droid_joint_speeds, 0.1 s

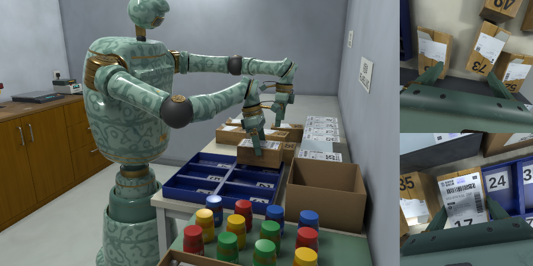R joints 80 16 -75 86 94 -112 -79, 566 -52 103, 25 0 -97, 1 -100 0, 82. L joints 94 27 -85 67 125 -115 -103, 596 200 138, -7 1 -100, 2 100 1, 102. Torso joints 291. Base. Camera 745 -1067 475, -35 89 -30, 93 36 -2

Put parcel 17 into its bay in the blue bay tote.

[-0.24, -0.03, -0.04, -0.14, -0.36, 0.29, -0.21, 0.30, 0.00, 0.00, 0.00, -0.01, 0.00, 0.00, -0.01, 0.07, 0.000, 0.000, 0.000, 0.00]
